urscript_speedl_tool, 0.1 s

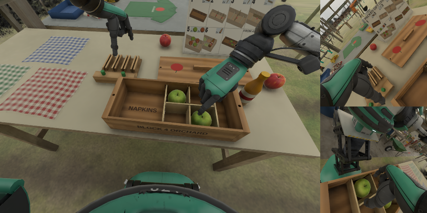R 154 317 213, -1 100 1, -82 0 -57, 49, tips 15 3 125, 15 90 125, 6 44 69, -10 41 60, -22 40 55. L -132 242 430, 0 100 -1, -39 -1 -92, 65, tips 15 7 124, 15 -101 125, 6 -44 74, -10 -40 66, -22 -39 59. Base. Head 3 49. Camera 451, -1 83 55, 100 1 0

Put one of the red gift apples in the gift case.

speedl(in_tool([-0.014, -0.110, -0.124, 0.03, -0.03, 0.60]), a=5) # right
rq_move(126) # right
set_thumb([0.000, 0.000, 0.000]) # right
set_index([0.000, 0.000, 0.000]) # right
set_middle([0.000, 0.000, 0.000]) # right
set_ring([0.000, 0.000, 0.000]) # right
set_little([0.003, -0.007, 0.015]) # right
speedl(in_tool([0.000, 0.000, 0.000, 0.00, 0.00, 0.00]), a=5) # left
rq_move(83) # left
set_thumb([0.000, 0.000, 0.000]) # left
set_index([0.000, 0.000, 0.000]) # left
set_middle([0.000, 0.000, 0.000]) # left
set_ring([0.000, 0.000, 0.000]) # left
set_little([0.000, 0.000, 0.000]) # left
set_base([0.000, 0.000, 0.00])
set_head([0.00, 0.00])
